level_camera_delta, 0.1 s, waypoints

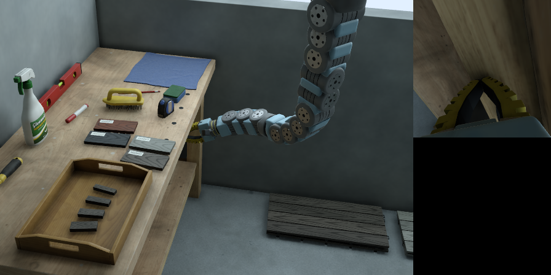R -61 1117 1712, -89 42 16, -39 -90 18, 0. Base. Camera 1776, 2 55 84, 100 -3 0

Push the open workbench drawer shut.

R507499498500499499540 B500500500
